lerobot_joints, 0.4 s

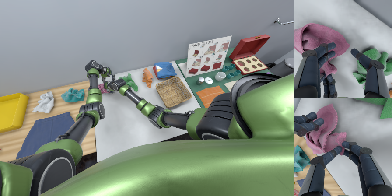R joints -34 21 76 27 -42 139, 605 172 839, 29 21 -93, -44 -84 -32, 0, tips 0 -11 145, 12 6 147, -12 4 147. L joints 0 36 58 33 -76 110, 716 169 835, 4 7 -100, 41 -91 -5, 38, tips 0 28 145, 12 -26 147, -12 -27 147. Torso joints 618. Base. Camera 95 -16 1602, 42 -12 -90, -27 -96 0
{"right_j1.pos": -33.8, "right_j2.pos": 21.0, "right_j3.pos": 75.9, "right_j4.pos": 26.9, "right_j5.pos": -42.2, "right_j6.pos": 138.5, "right_grip.pos": 0, "right_thumb_x.pos": 0.0, "right_thumb_y.pos": -10.6, "right_thumb_z.pos": 144.8, "right_index_x.pos": 11.5, "right_index_y.pos": 6.0, "right_index_z.pos": 147.0, "right_middle_x.pos": -11.5, "right_middle_y.pos": 4.1, "right_middle_z.pos": 147.0, "left_j1.pos": -0.4, "left_j2.pos": 36.1, "left_j3.pos": 57.5, "left_j4.pos": 32.9, "left_j5.pos": -75.7, "left_j6.pos": 110.1, "left_grip.pos": 30, "left_thumb_x.pos": 0.0, "left_thumb_y.pos": 28.4, "left_thumb_z.pos": 145.0, "left_index_x.pos": 11.5, "left_index_y.pos": -26.3, "left_index_z.pos": 146.8, "left_middle_x.pos": -11.5, "left_middle_y.pos": -27.0, "left_middle_z.pos": 147.1, "t1.pos": 617.6, "forward.pos": 0.0, "left.pos": 0.0, "turn_left.pos": 0.0}

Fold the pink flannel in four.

{"right_j1.pos": -33.8, "right_j2.pos": 21.0, "right_j3.pos": 75.9, "right_j4.pos": 26.9, "right_j5.pos": -42.2, "right_j6.pos": 138.5, "right_grip.pos": 0, "right_thumb_x.pos": 0.0, "right_thumb_y.pos": 17.5, "right_thumb_z.pos": 128.3, "right_index_x.pos": 11.5, "right_index_y.pos": -17.3, "right_index_z.pos": 133.7, "right_middle_x.pos": -11.5, "right_middle_y.pos": -19.4, "right_middle_z.pos": 133.5, "left_j1.pos": -0.4, "left_j2.pos": 36.1, "left_j3.pos": 57.0, "left_j4.pos": 34.7, "left_j5.pos": -75.6, "left_j6.pos": 108.4, "left_grip.pos": 29, "left_thumb_x.pos": 0.0, "left_thumb_y.pos": 27.4, "left_thumb_z.pos": 146.0, "left_index_x.pos": 11.5, "left_index_y.pos": -25.4, "left_index_z.pos": 146.8, "left_middle_x.pos": -11.5, "left_middle_y.pos": -26.0, "left_middle_z.pos": 147.1, "t1.pos": 617.6, "forward.pos": 0.0, "left.pos": 0.1, "turn_left.pos": 0.0}
